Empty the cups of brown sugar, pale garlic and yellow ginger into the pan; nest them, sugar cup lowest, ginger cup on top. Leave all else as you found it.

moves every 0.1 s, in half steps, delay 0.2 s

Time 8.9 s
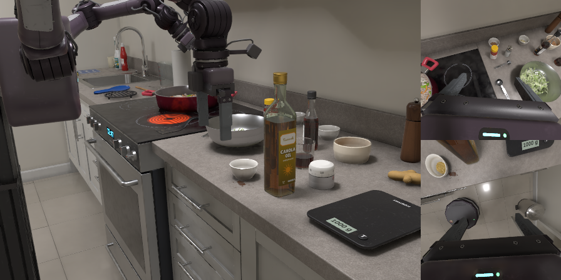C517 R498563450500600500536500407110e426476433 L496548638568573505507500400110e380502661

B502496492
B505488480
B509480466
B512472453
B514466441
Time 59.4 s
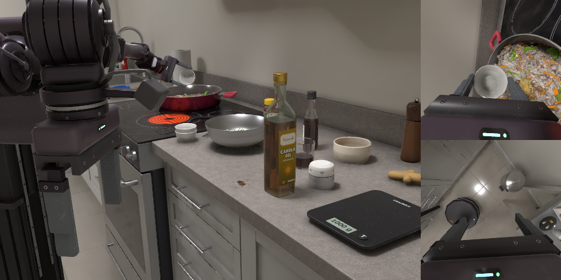C517 R463562356500600500484500401110e393476378 L471575722583547531465586464073e410531619

L509508412417468506500e480480499
L510506399424466508500
L509504388434468511500
L508502382444474510500e420534480
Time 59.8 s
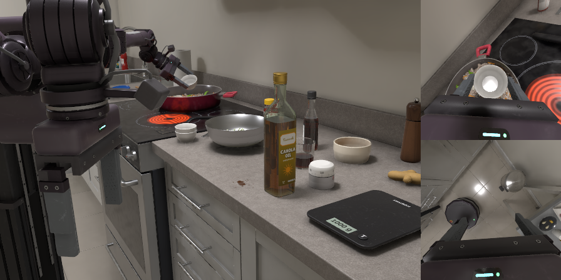C517 R463563356500600500484500401110e393476378 L473577706576564514479544413073e412525620

L510504375456482507500e416526473
L511508366466492506500e418516468
L509506361480512503500e432504471
L505502362492532501500e446486475
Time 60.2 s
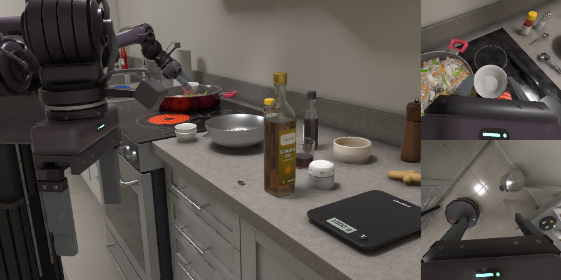C517 R463562356500600500484500401110e393476378 L476578680569572501494507400073e394531615

L502500363498544501500e461486480
L498498365499546498500e466488482
L498496365499546498500e470478483
L495498363499546498500
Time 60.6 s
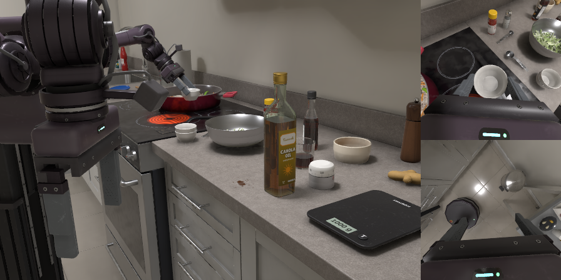C517 R463563356500600500484500401110e393476377 L477578650565573480471500404073e382530610

L493496362499546498500
L492494365499546498500
L493496369499544498500e491474493
L491498374499542498500e492476496
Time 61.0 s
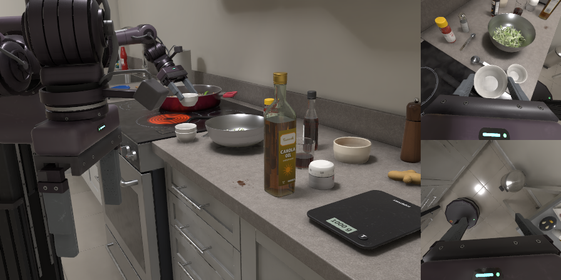C517 R463563356500600500484500401110e393476378 L476578621555573460442499419073e376527606

L491500397499534498500e496496501
L494502430499524498500
L495502463499512498500
L496500489499504498500
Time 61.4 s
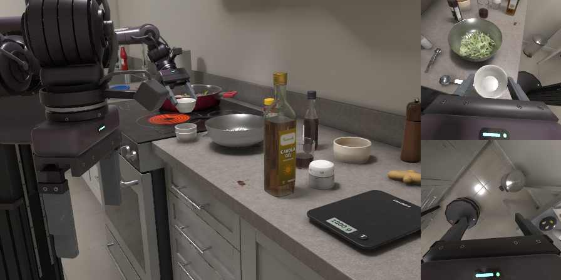C517 R463563356500600500484500401110e393476378 L475578597542573446422499437073e375523605

hold
hold
hold
hold
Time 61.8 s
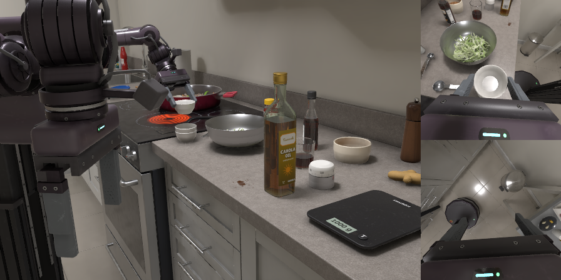C517 R463563356500600500484500401110e393476378 L474578595541572444420499440073e375524605

L500500500
L501500502
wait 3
L496518501
L496540501501502497500
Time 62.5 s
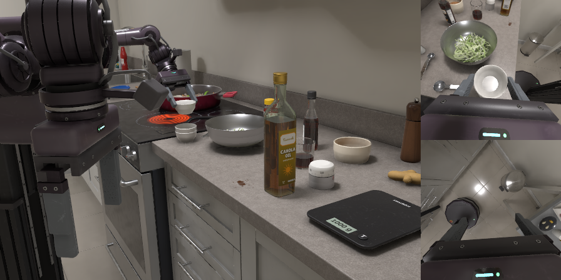C517 R463563356500600500484500401110e393476378 L475578595541572444420499440073e375524606

L497554503
L497558503
L499552503
L498542501
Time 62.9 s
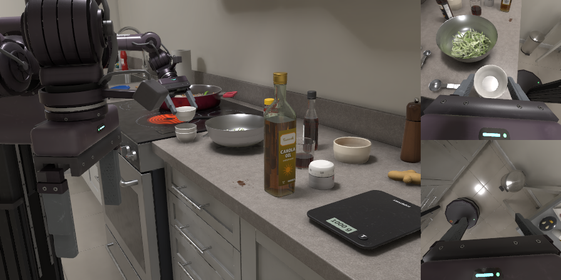C517 R463563356500600500484500401110e393476378 L474586595541572444419500441073e376524606

L497528499
L498516501500500500523
L498508501e503506503
Le501506504
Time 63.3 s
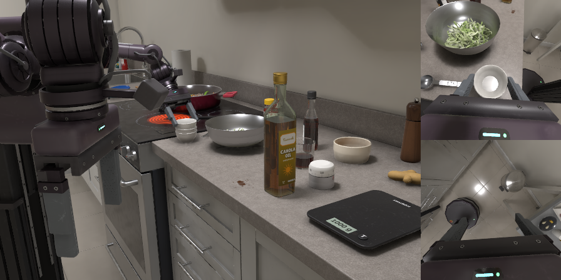C517 R463563356500600500484500401110e393476378 L474596595541572444419500441073e377525607

hold
hold
hold
hold
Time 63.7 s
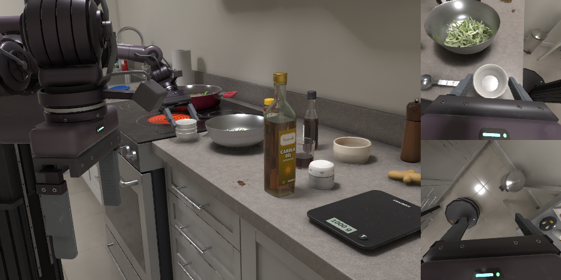C517 R463563356500600500484500401110e393476377 L474597595541572444419500441089e378526607

hold
hold
hold
hold
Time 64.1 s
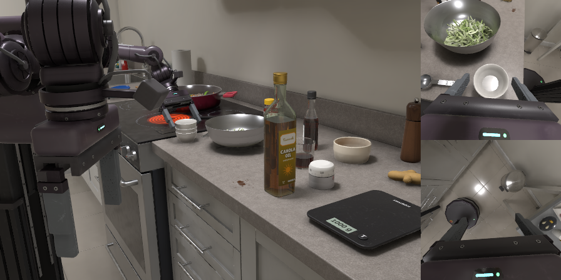C517 R463563356500600500484500401110e393476377 L474597595541572444419500441096e378526607

L496488501500500500514
L496472501
L492448507
L488428515e489490493
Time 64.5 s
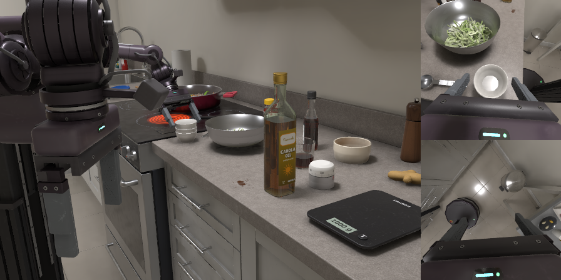C517 R463563356500600500484500401110e393476377 L474595595541572444419500441096e377526607

L479414525
L471410536e490456489
L471430536e491440488
L478454527e499456492
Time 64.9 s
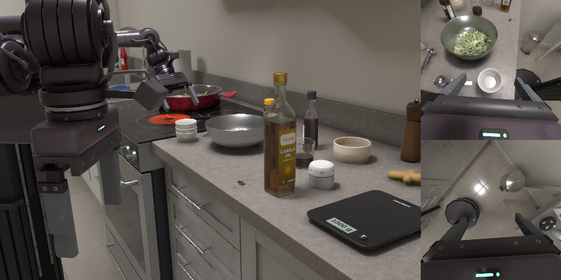C517 R463563356500600500484500401110e393476377 L471579600541572445420500441110e375523605

L488478515e501482497
Le500494500
L498500501
hold
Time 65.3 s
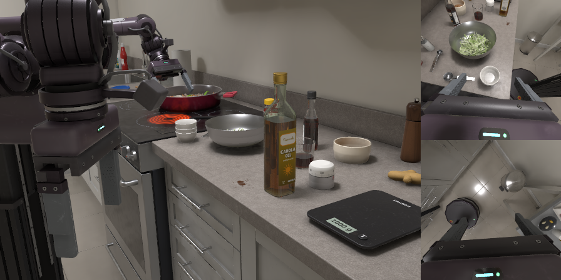C517 R463563356500600500484500401110e393476378 L467570605541572444419500441110e374514603

hold
hold
hold
L496500501
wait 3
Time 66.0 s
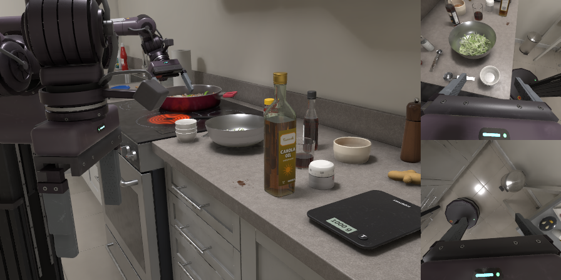C517 R463563356500600500484500401110e393476377 L467570605541572444419500441110e374513603

hold
hold
hold
hold
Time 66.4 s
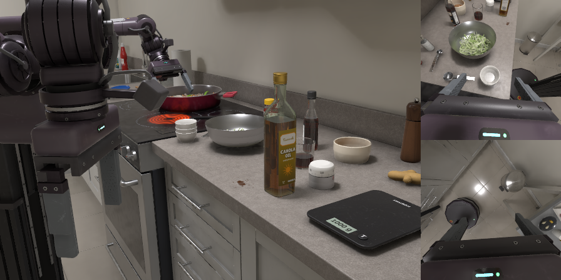C517 R463563356500600500484500401110e393476377 L467571605541572444419500441110e374513603

hold
hold
hold
hold
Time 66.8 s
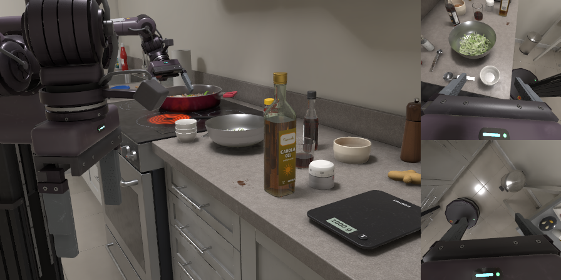C517 R463563356500600500484500401110e393476377 L467571605541572444419500441110e374513603

done
